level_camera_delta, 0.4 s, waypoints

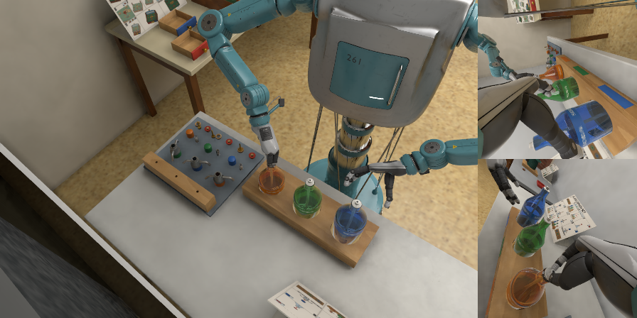R 20 948 653, 1 100 -6, 23 -6 -97, 2, tips 15 34 124, 16 56 125, 7 45 62. L 308 983 533, -51 58 -64, 78 0 -63, 96, tips 16 19 119, 21 -113 120, 4 -113 122. Base. Camera 1896, -7 82 57, 100 9 0

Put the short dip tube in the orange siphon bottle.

R500506500500500500498t500505498i501496498m500500500 L500500500t500501500i500500500m500500500 B500500500
